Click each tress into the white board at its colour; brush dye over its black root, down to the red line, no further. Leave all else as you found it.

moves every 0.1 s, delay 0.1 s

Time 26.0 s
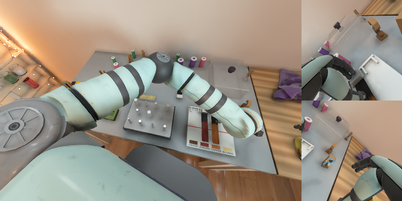C558 R610596269500600500547500588081t513490603i518589604m503590605e620579182 L570624303502600503478503403038t512487605i518437604m503437604e503560316 E528552

L498493500
L498487500i500497501
L498487499i500500499m500499500
Li500501499m500501499
Lm500502499
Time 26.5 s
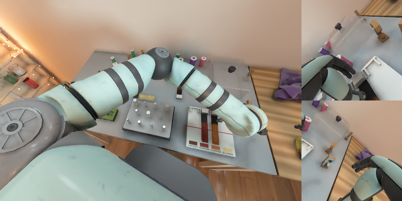C559 R609596268500600500547500588081t513490603i518589604m503590605e619579181 L569621302500600500478501403041t512487605i518434606m504433607e501557316 E528552

hold
hold
hold
L499499500
hold
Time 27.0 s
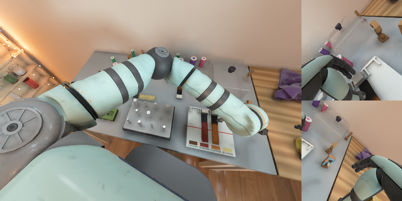C559 R609596268500600500547500588081t513490603i518589604m503590605e619579181 L569620302500600500478500403040t512487605i518435605m504435606e502557316 E528552

hold
L499490499500504500500t501497500i500503500m500503500
L499480500500510500500i500502500m500502500
L497468501501517501500t501492499i500505500m500503499
L496460501501523501500t500499500i500501500
L493465504501527501500t500494499i500504499m500503499
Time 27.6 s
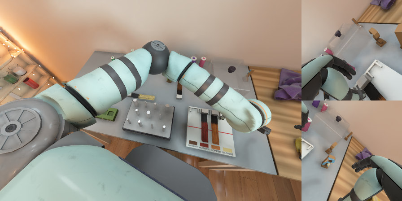C559 R609596268500600500547500588081t513490603i518589604m503590605e619579181 L569613302500600501464501407034t513484604i518437605m504437606e499552320 E528552

L489474508501529501500t500501500i500499500m500500501
L486483511501530501500i500499500
L485490512502531501500m500499500
L484494513502530501500
L483496513502530501500
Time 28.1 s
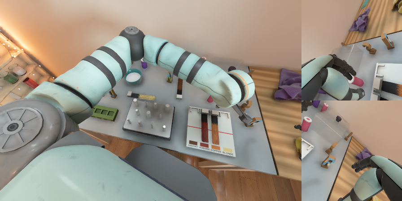C559 R609596268500600500547500588081t513490603i518589604m503590605e619579181 L564600307499600504420502440031t513482604i518438605m504438606e482550331 E528552

L482498514502531501500
L481499514501531501500
L481499514501530501500t500501500
L482499514502530500500
L482498515502531500500
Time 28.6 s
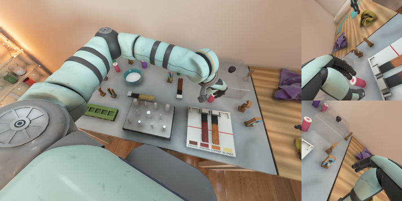C559 R609596268500600500547500588081t513490603i518589604m503590605e619579181 L555600315501600507400501493032t513483604i518438605m504438605e462552336 E528552

L482499515502531500500
L482499514502531500500
L482499515502531499500
L481499515502531499500
L481499514502531499500
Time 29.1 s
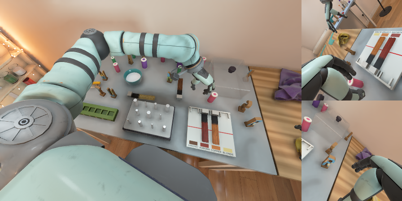C559 R609596268500600500547500588081t513490603i518589604m503590605e619579181 L546600322505599509410501544033t513483604i518438605m504438605e451553337 E528552

L482499513501531499500
L483500513501531499500
L484501513502531499500
L484503513502531499500
L486505511502530499500
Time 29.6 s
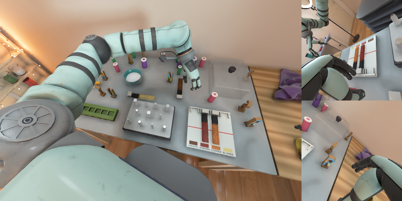C559 R609596268500600500547500588081t513490603i518589604m503590605e619579181 L537600331513599505454501589033t513483604i518438605m504438605e451557337 E528552

L488509509502530499500
L492515506501529500500
L496519503501526500500
L498516500501520499500
L498511499501513499500
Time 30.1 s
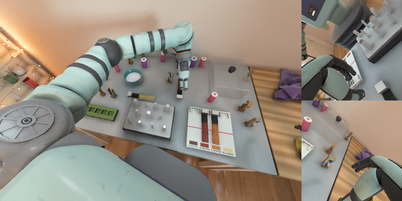C559 R609596268500600500547500588081t513490603i518589604m503590605e619579181 L532606335517599499502501600033t513483604i518438605m504438605e461560335 E528552

L498505499501506500500
hold
hold
L499505500
L499513499
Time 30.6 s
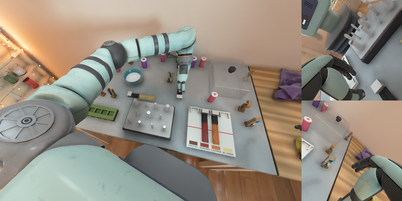C559 R609596268500600500547500588081t513490603i518589604m503590605e619579181 L531610335517598497519500598033t513483604i518438605m504438605e464561334 E528552

L499521499500501500500
L499526499
L499528499
L499528498
L499522498
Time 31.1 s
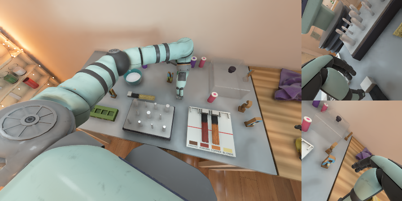C559 R609596268500600500547500588081t513490603i518589604m503590605e619579181 L532623335517598496520500598033t513483604i518438605m504438605e466568332 E528552

L499514499
L499506499
hold
hold
hold
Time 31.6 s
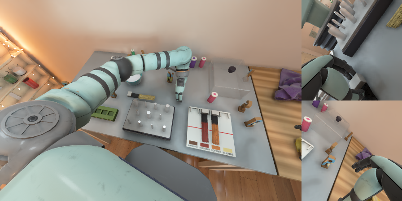C559 R609596268500600500547500588081t513490603i518589604m503590605e619579181 L532630335517598497520500598033t513483604i518438605m504438605e467573330 E528552

Lt500496500i500504500m500504500
hold
Lt500496500i500504500m500504500
Lt500497500i500504500m500504500
Lt500497500i500504500m500504500
Lt500497500i500504500m500504500
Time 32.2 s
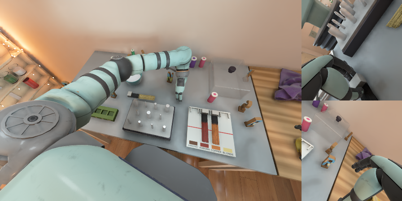C559 R609596268500600500547500588081t513490603i518589604m503590605e619579181 L532630335517598497520500598024t513479604i518442605m504443605e467573330 E528552

Lt500497500i500504500m500505500
Lt500501500i500505500m500502500
Lt500497499i500502499m500500499
Lt500490498i500504499m500501499
Lt501484496i499506498m500503499
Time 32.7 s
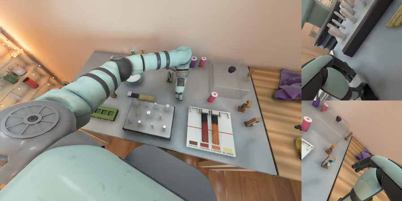C559 R609596268500600500547500588081t513490603i518589604m503590605e619579181 L532630335517598497520500598020t513479604i518447605m504446605e467573330 E528552

Li499507498m500504499
L499494500t501486496i499510497m500506498
L499485500
L499473499
L499460499
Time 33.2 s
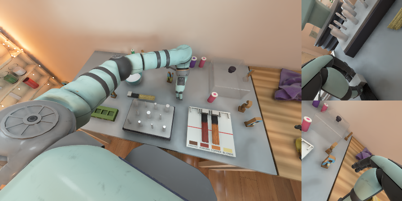C559 R609596268500600500547500588081t513490603i518589604m503590605e619579181 L532628335517598497520500598017t513476604i517446605m503446605e466571331 E528552

L499452499500496500500
L500450497500489500500e489471509
L502458495499482501500
L503471493498475501500
L504483492498471501500
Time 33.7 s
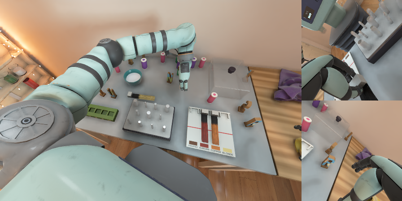C558 R610596268500600500547500588081t513490603i518589604m503590605e619579181 L533605334517599500504500600017t513476604i517446605m503446605e460559336 E528552

L504490492499470501500
L505494492499469500500
L505496491499469500500
L504497491499470501500
L505498492499470501500
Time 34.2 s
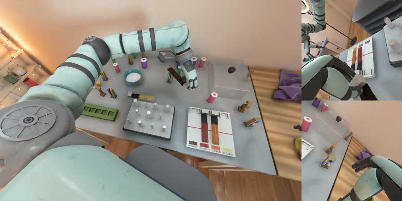C559 R610596268500600500547500588081t513490603i518589604m503590605e619579181 L536600330513599507449501586017t513476604i517447605m503446605e449558336 E528552

L505499492499470500500
L505499492499469500500
L505499491499469500500
L505498491499470500500
L505498492499470500500
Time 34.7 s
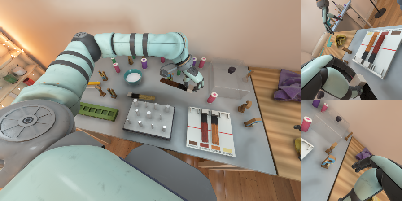C559 R610596268500600500547500588081t513490603i518589604m503590605e619579181 L539600326506599511410501544017t513476604i517447605m503446605e444554337 E528552

L505498492499469500500
L505499492499469500500
L505499492498469499500
L505498492498469499500
L505498493499469499500
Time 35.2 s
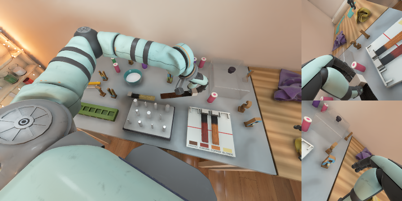C558 R610596268500600500547500588081t513490603i518589604m503590605e619579181 L542600322500599510401501488017t513476604i517447605m503446605e448551337 E528552

L505498492499469499500
L505499492499469499500
L505500492499469500500
L505501492499469500500
L505503492499469499500
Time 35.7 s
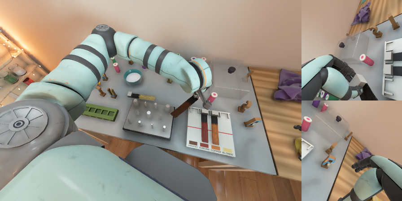C558 R610596268500600500547500588081t513490603i518589604m503590605e619579181 L545600318496600507424501435017t513476604i517447605m503446605e464549336 E528552

L504506492499469499500e536488490
L504514493499471499500e535492488
L504525494499473499500
L502534495499481499500
L500538498500491499500
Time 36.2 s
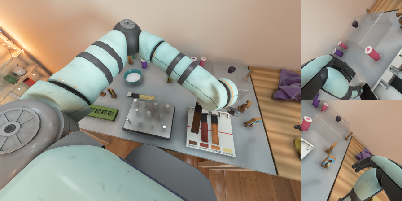C558 R609596268500600500547500588081t513490603i518589604m503590605e619579181 L548608314494600502470500405017t513476604i517447605m503446605e482546331 E528552

L499534499
L498525499
L498514499
L499505499
hold
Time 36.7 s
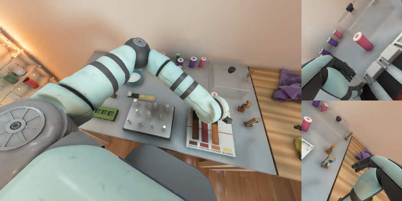C559 R609596268500600500547500588081t513490603i518589604m503590605e619579181 L548624313495600502478500403017t513476604i517447605m503446605e486556328 E528552

hold
hold
L496498500500501498500
L495498500500502497500
L496501500
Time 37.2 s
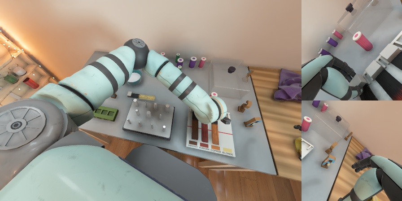C559 R609596268500600500547500588081t513490603i518589604m503590605e619579181 L548624313497600502476501403017t513476604i517447605m503446605e485557328 E528552

L498504500
L498503500
L497500500501500502500
L499500499502500507500
L502501499502500510500
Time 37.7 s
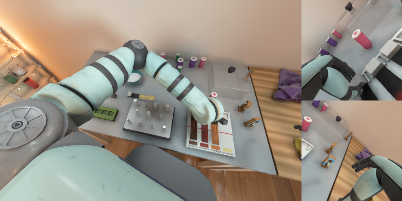C559 R609596268500600500547500588081t513490603i518589604m503590605e619579181 L547626313495600503476501403017t513476604i517447605m503446605e484558329 E528552

L502501500502500508500
L500501501
hold
hold
hold
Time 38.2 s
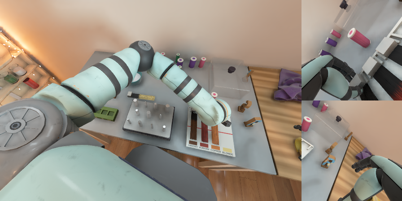C558 R609596268500600500547500588081t513490603i518589604m503590605e619579181 L548627314486599505475501403017t513476604i517447605m503447605e489557326 E528552

hold
Lt500493498i500505498m500502499
Lt500499500i500499500m500499500
Lt500501500
Lt500501500i500498500m500498500
L499499500t500502500i500497500m500498500
Lt500502500i500497500m500497500
Lt500508500i500489500m500491500
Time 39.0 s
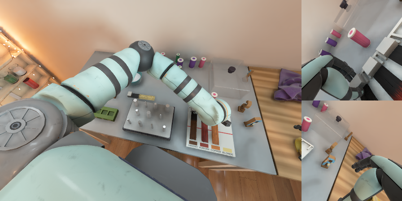C558 R609596268500600500547500588081t513490603i518589604m503590605e619579181 L548627314486599505476501403023t513480604i517444605m503444605e489557326 E528552

Lt500508500i500491500
Lt500505500m500493500
hold
hold
hold
L499494499499500497500
